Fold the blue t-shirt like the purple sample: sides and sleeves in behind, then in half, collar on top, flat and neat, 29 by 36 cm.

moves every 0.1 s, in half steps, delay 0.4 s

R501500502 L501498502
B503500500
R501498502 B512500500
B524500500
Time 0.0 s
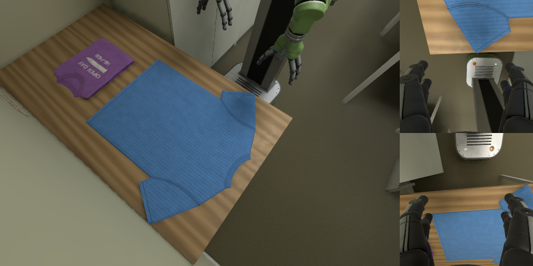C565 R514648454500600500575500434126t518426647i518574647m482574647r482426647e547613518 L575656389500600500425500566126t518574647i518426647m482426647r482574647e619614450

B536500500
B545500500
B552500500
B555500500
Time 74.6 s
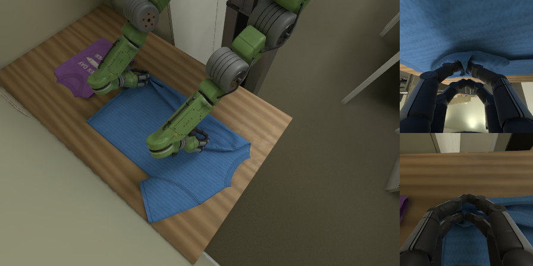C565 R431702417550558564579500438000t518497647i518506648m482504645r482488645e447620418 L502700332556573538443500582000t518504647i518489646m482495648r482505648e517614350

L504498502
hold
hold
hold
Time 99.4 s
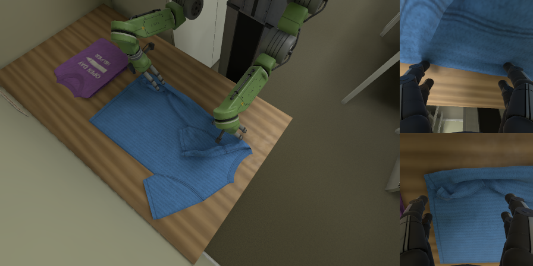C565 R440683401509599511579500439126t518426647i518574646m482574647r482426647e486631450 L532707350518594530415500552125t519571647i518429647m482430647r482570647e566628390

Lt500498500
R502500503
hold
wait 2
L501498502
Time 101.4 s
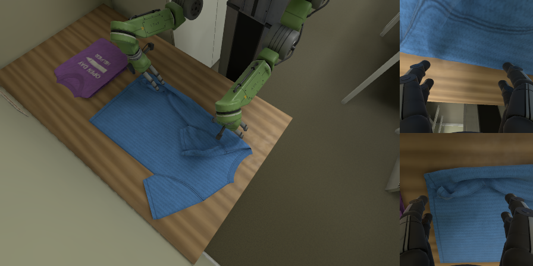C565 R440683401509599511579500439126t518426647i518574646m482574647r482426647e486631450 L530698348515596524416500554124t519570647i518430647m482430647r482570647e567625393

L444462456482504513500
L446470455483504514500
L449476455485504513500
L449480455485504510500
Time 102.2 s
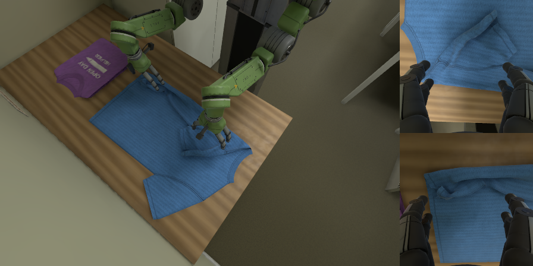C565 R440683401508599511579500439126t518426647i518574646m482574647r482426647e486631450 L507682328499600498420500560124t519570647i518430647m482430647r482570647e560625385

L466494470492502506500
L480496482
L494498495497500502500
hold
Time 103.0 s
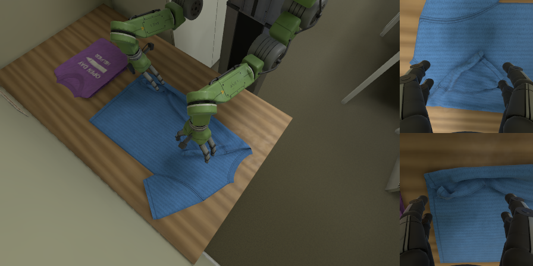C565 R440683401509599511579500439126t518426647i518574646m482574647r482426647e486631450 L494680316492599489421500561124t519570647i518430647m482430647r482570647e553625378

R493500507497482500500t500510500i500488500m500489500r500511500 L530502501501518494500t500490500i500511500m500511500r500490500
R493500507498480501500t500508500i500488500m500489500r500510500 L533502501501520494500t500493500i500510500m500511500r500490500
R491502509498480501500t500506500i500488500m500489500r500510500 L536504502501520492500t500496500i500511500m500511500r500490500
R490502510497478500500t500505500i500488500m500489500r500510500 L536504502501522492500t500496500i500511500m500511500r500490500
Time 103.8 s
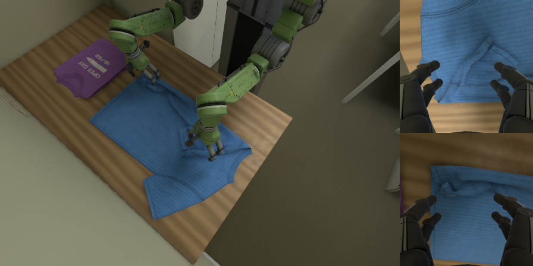C565 R436684403507599510590498457092t518443647i518551647m482552647r482446647e486630451 L505681317496600492437504578088t518554647i518450647m482451647r482551647e557626381

R491506509497470500500t500509500i500495500m500495500r500510500 L538508502500528490500t500491500i500505500m500503500r500496500
R490508510497470500500t500509500i500496500m500496500r500505500 L538510502500530490500t500492500r500497500
R490510510497470500500t500509500r500503500 L538512502502530489500t500499499i500507499m500507499r500493499
R490510510496468501500t500502499i500495499m500494499r500506499 L537512501502532489500t500489498i500521495m500521495r500478495
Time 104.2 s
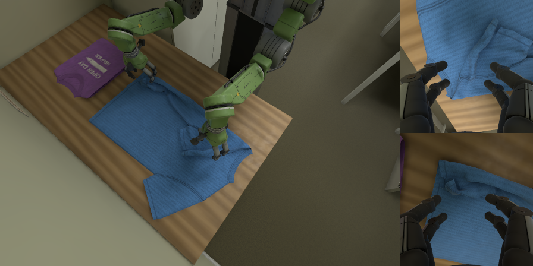C565 R434685404506599510596497473072t518451647i518539647m482541647r482457647e486630451 L512682317500600493451506587069t518546647i518461647m482462647r482541647e559627382

R491510509496468501500t500512497i500480495m500479495r500521495 L536512502502532489500t500497499i500503499m500503499r500497499
R491512509497468500500t500502500i500499500m500498500r500502500 L534514503502532489500i500494501m500494501r500506501
R491512509497466500500t500502500i500505501m500505501r500495501 L533514501502532489500t500503501
R491512509496466501500t500497501r500489502 L531516502502532489500
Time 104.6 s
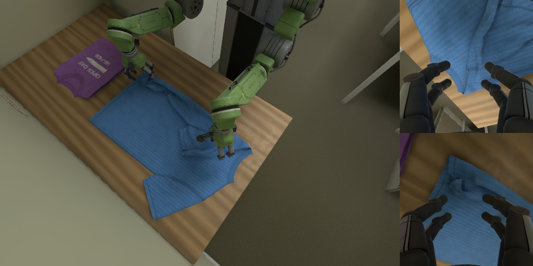C565 R431687406504600508600496499056t518462647i518535647m482535647r482465647e487630452 L521685317507600493475508596052t518538646i518470646m482470646r482530646e561628384

R493514507497466500500 L528516502500534490500r500502500
R495516506497466500500 L526516502500534490500
R495516506497466500500 L522516504502532489500
R495516506496468501500 L520518503502532489500
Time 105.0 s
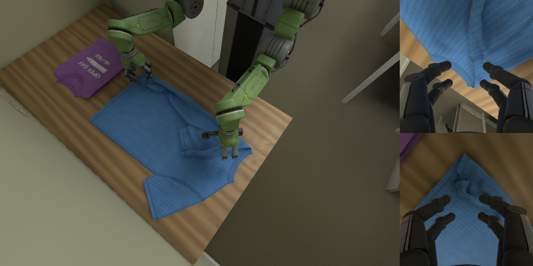C565 R429690408503600507597496523051t518465646i518533646m482533647r482467647e487631453 L528688318513599493499508600055t518536646i518465647m482465647r482535647e563630386

R496516505496468501500e503496505 L518518502502532489500
R498516504497468500500 L516518501502532489500
R498514504497468500500 L511516502500532490500
R498516504497470500500 L510518503500530490500
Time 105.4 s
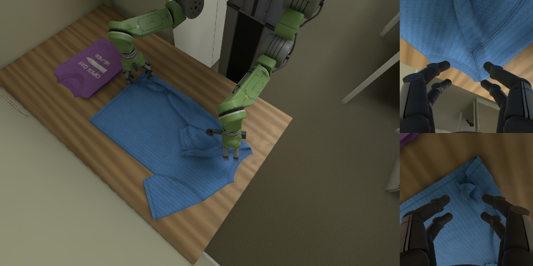C565 R428694409502600505589496546054t518465647i518535646m482534647r482465647e487631453 L533692318518598490523506597056t518536647i518464647m482465647r482536647e564632388

R498514504496470501500 L508516501501528492500
R500514503496472501500 L506516501501528492500
R501514502497474500500 L504516502501526492500
R501514502499482498500 L501516502501518494500
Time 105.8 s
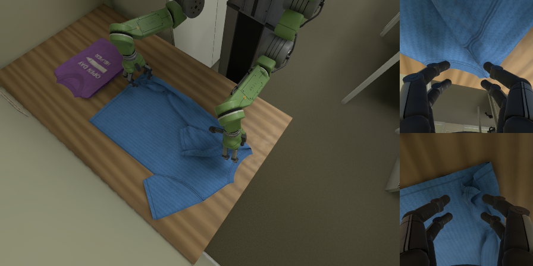C565 R427697409502600504576496565054t518465647i518535646m482534647r482465647e488631453 L535696318523596486545502589056t518536647i518464647m482465647r482536647e565634390

R501514502500492500500 L501516502
R501516502 L501516502500502500500
R501516502498500501500 L501516502
R501514502 L501516502
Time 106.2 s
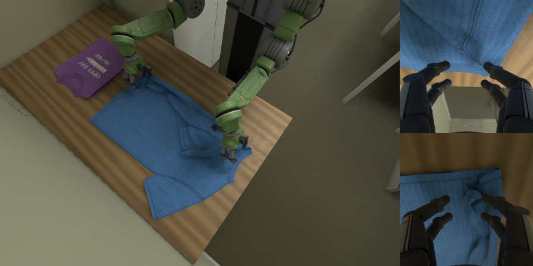C565 R427700409502600502562497578054t518465647i518535646m482534647r482465647e488631454 L536699318526595483560498580056t518536647i518464647m482465647r482536647e566635390

R501514502 L501514502
R500512500 L503514500
R501512502 L503512500
L501506502
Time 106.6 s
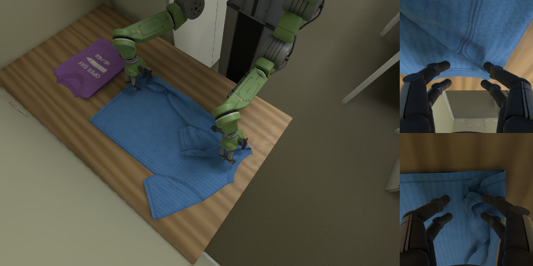C565 R427704409501600502562498579054t518465647i518535646m482534647r482465647e488633454 L536703318526595483561497579056t518536647i518464647m482465647r482536647e566636390

hold
hold
hold
hold
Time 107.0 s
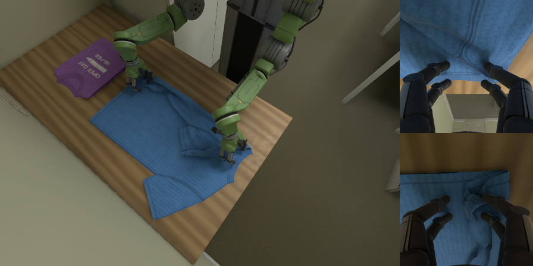C565 R427707409501600502562498579054t518465647i518535646m482534647r482465647e488633454 L536705318526595483561497579056t518536647i518464647m482465647r482536647e565636390

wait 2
R498500504502500499500 L501502502
R496502505 L501504502
R493504505502500499500 L501504502
R493502505502500499500 L501504502
R496500505
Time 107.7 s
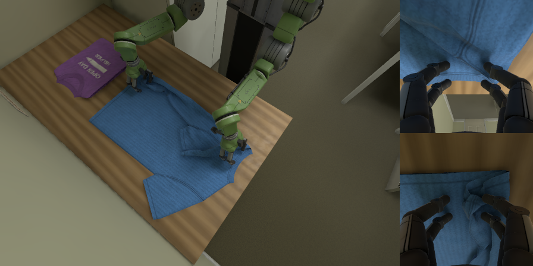C565 R427707410502600502562497579054t518465647i518535646m482534647r482465647e487633453 L536706318526595483561498579056t518536647i518464647m482465647r482536647e565637390

hold
hold
hold
R500500500
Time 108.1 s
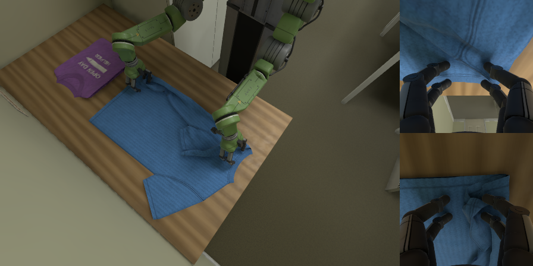C565 R425707411503600503562496578054t518465647i518535646m482534647r482465647e486633453 L536707318526595483561497579056t518536647i518464647m482465647r482536647e565637390

R500502500 L502502499
hold
R501500502 L503502500
R501500502 L503502500
R501502502
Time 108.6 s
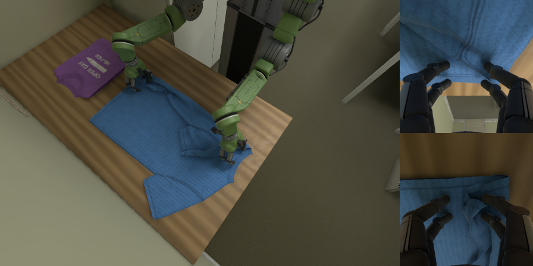C565 R425707411503600503562496578054t518465647i518535646m482534647r482465647e486633453 L536707318526595483561498579056t518536647i518464647m482465647r482536647e566637390

R501504502 L501502502
R503504500
R503504500
L503502500t500499500
hold
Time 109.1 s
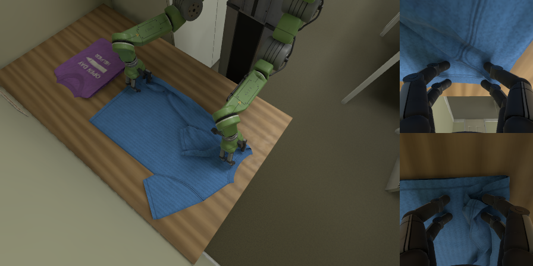C565 R425708411503600503562496579054t518465647i518535646m482534647r482465647e486633453 L536707318526595483561498579056t518536647i518464647m482465647r482536647e565637390

hold
Rm500501500r500499500
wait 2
Rt500498500i500502500m500502500r500497500 Lt500502500i500497500m500497500r500503500
R502502503m500503500 L503504505t500503500i500496500
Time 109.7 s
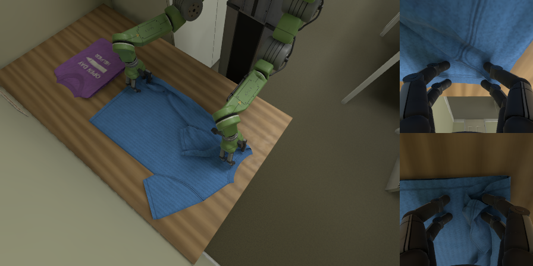C565 R425708411502600503562496578054t518465647i518535646m482535647r482465646e486634453 L536707318525595483561498579056t518536647i518464647m482464647r482536647e565637390

R503502505t500496500i500503500m500504500r500495500 L506504505
R505502507t500496500i500504500m500505500r500494500 L507502507t500507500i500492500m500495500r500505500
Rt500496500i500505500m500505500 L507502507t500505500i500494500m500498500r500502500
R505504504t500495500i500506501m500506500r500494501 L506502508t500510500i500490500m500494500r500506500
R506504505t500495500i500506501m500506500r500493501 L506502508t500506500i500493500m500497500r500503500
R506502505t500494500i500506501m500506500r500492501 L507502507t500511500i500488500m500493500r500507500
R506504505502500499500t500494500i500506500m500506500r500492500 L506502505t500506500i500492500m500496500r500504500
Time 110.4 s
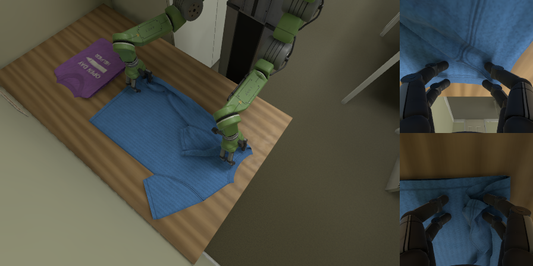C565 R426708411502600503562496579059t518462646i518537646m482538646r482462646e486634453 L537707318525595483561498579061t518539647i518461646m482461647r482539647e566637391

R503504505t500496500i500506500m500505500r500492500 L505502507t500510499i500488500m500493500r500507500
R503504505t500497500i500507499m500505500r500491500 L505502507t500506499i500491500m500496500r500504500
R503504505m500504500r500491500 L506502508t500509499i500488499m500493500r500507500
R503504505t500497500i500506499r500490500 L505502507t500504500i500492500m500497500r500503500
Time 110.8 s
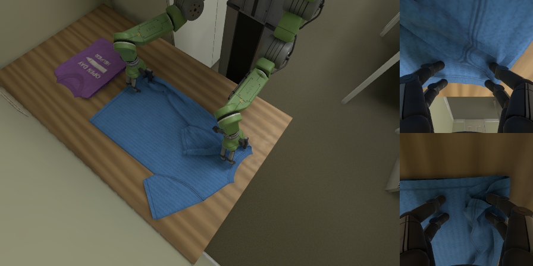C565 R426708412502600503562496579070t518457646i518542647m482543646r482458647e487634453 L538707320525595483561498579077t518547647i518454646m482456647r482544647e567637392

R503504505m500499500 L505500507t500507500i500489499m500493500r500507500
R505504504t500496500i500504500m500501500r500491500 L503500505t500502500i500494500m500497500r500503500
R505504504m500500501r500492500 L503500505t500502501i500491499m500493500r500507500
R503504505t500496500m500503500r500491499 L506500505t500497501i500496500m500497500r500503500
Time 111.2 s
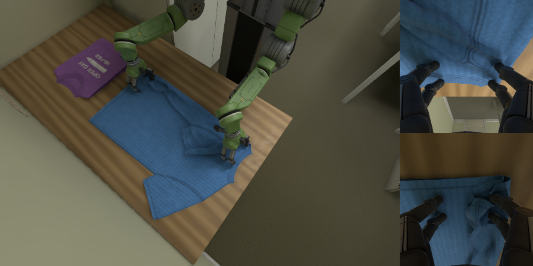C565 R427708413503600503562496579081t518452646i518549646m482549646r482453646e488634454 L539707321525595483561498579098t518558646i518444646m482449647r482551647e568637394

R503504505i500499500r500493500 L506502505t500502501i500493499m500493500r500507500
R505504507t500496500i500500501m500505499r500492499 L505500507t500501500i500498499m500496499r500504499
Rm500505500r500494500 L505500507t500506500i500494500m500493500r500508500
R503504505 L503502505i500496500m500495500r500507499
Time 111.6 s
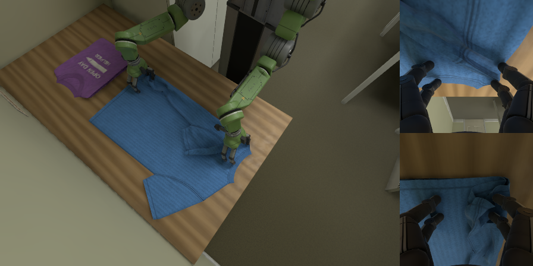C565 R427708413502600503562496579089t518449646i518553646m482549647r482448646e489634455 L540707322525595483561498579110t518561646i518435646m482443647r482557647e569637395

Rm500503500 L502502503t500503500r500507499
Rt500501500i500500499r500498500 L501500502i500501500
Rt500503500m500499500r500500501 Lr500501500
Rt500510500i500492500m500490500r500511501 Li500503501r500499500
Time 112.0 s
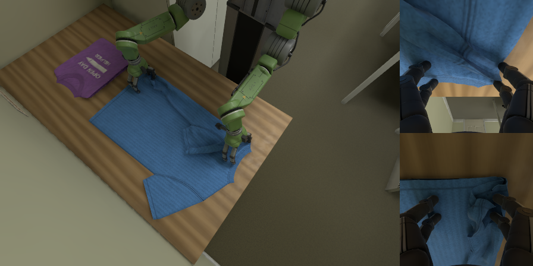C565 R428708414502600503562496579092t518445646i518553647m482553646r482443646e489634455 L541708323525595483561498579118t518564647i518430645m482436647r482563647e570636396

Rt500515500i500483500m500481500r500520501 Li500504501
Rt500517500i500478500m500477500r500526500 Li500505501
Rt500510500i500486500m500486500r500518500 Li500505501
Rt500506499i500494499m500494499r500509499 Li500505501
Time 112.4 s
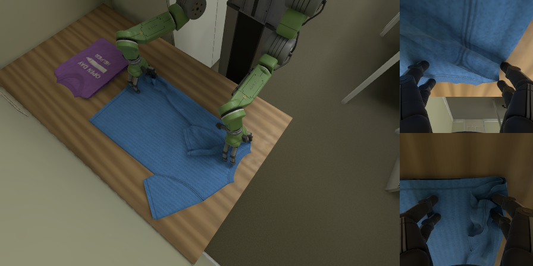C565 R428708414502600503562496579091t518445646i518553646m482554647r482443646e489634455 L541708324525595483561498579121t518566647i518429645m482434647r482568646e570636396

Rt500504499i500497499m500497499r500505499
Rt500508499i500495499m500495499r500506499 Li500505502
Rt500506500i500497500m500497500r500504500
hold
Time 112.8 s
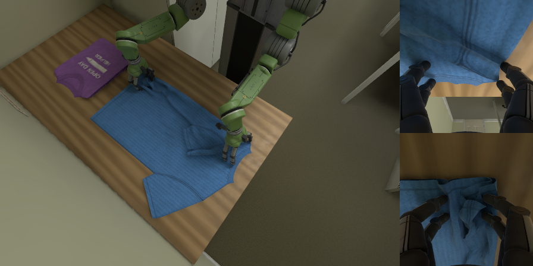C565 R428708414502600503562496579056t518462646i518534647m482534647r482463647e489634455 L541708324525595483561498579118t518566647i518432646m482434647r482566646e570636396

Li500505501
Li500505501
hold
hold
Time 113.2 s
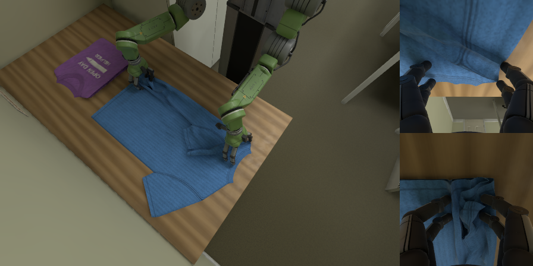C565 R428709414503600503562496579046t518469646i518532646m482531646r482467646e489634455 L541707324525595483561498579117t518566647i518433647m482434647r482566646e570636396

R501500502t500500501i500500501m500500501r500500501 L501496502
R501496502 L501488502
R501492502 L501480502
R501488502t500501500i500499500r500501500 L501476502i500498500
R501486502 L500476500i500497499
R501486502t500501500 L500474500500496503500
R503486500t500501500m500499500r500501500 L499474498502490506500
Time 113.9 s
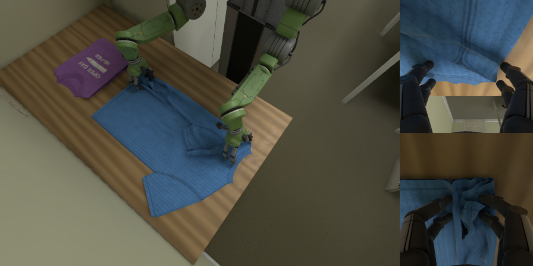C565 R428708414503600503562496579047t518469647i518532647m482531647r482467647e489633455 L541706324525595483561498579112t518566647i518437647m482434647r482566646e570636396

R503484500t500502500i500498500m500498500r500502500 L494474495503486508500t500499500i500501500m500501500r500498500
R501486502500502500500t500510498i500486497m500486497r500515497 L484472492504482509500t500493500i500507500m500506500r500493500
R501488502498506501500t500521493i500470489m500470489r500530490 L476472487504480512500t500488500i500512500m500511500r500487500
R503490505498508501500t500531487i500457479m500458479r500543480 L470472485505480514500i500512500m500511500r500488500
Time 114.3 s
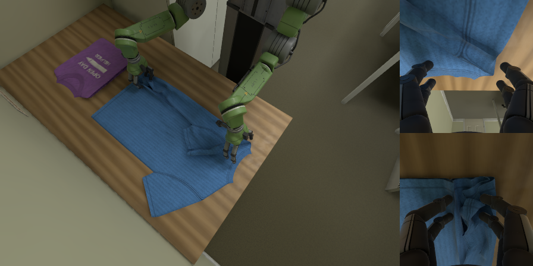C565 R428705414503600503562496578045t518470647i518531647m482531647r482467647e489633455 L541701324525596484560499580115t518566647i518435647m482434647r482566646e570635396

R506488505498508501500t500496502i500505503m500505503r500495503 L463470482505480514500t500493500i500512500m500511500r500488500
R506492505498506501500t500491506i500514509m500513508r500488508 L470476485503486510500t500496500i500512500m500511500r500487500
Rt500496503i500505505m500503504r500498503 L485488493t500496500i500512500m500511500r500487500
R501500502500502500500t500515494i500480491m500480491r500521491 L497498500501498502500t500494500i500505500m500511500r500495500
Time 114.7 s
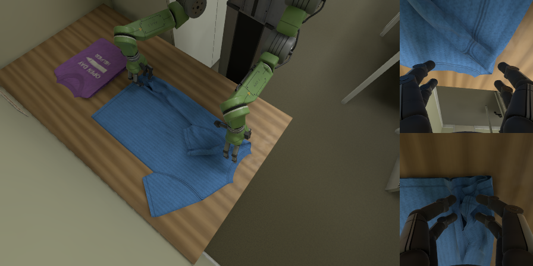C565 R428703414503600503563496577022t518480644i518518644m482518644r482481644e490632456 L538696322520597488550500587102t518559647i518441647m482440647r482560646e568633394

R501498502t500500501i500500501m500500501r500500501 Lt500492500i500505500m500505500r500495500
Ri500510504m500509504r500491504 Lt500491500i500504500m500505500
Lt500501500r500496500
Rm500507502 Lt500491499i500520497m500521497r500480497
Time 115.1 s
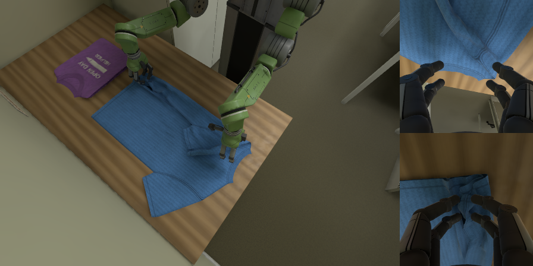C565 R429702415502600502567497575013t518484645i518513645m482513644r482486644e491632457 L532692319514599492541501591078t518551647i518457647m482455647r482542646e565631389

L501498502t500496500i500501500m500501500r500499500
R507500503498506501500t500499500i500501500 L497496500501498502500
R513500505497510502500 L490494497501494504500
R522500507498516504500 L488492494501492504500
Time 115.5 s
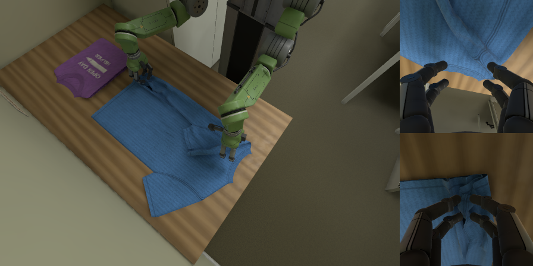C565 R429701415502600502567497574018t518483646i518517646m482516646r482483646e491632457 L531692319514599492541501591067t518545647i518461647m482461647r482539646e565631389

R522498507496518505500 L487490495501492504500r500502500
R523500508496520505500e529514521 L485490493502492506500e495496493
R501498502500500500500e502502499 L501498502500500500500
Re487494492
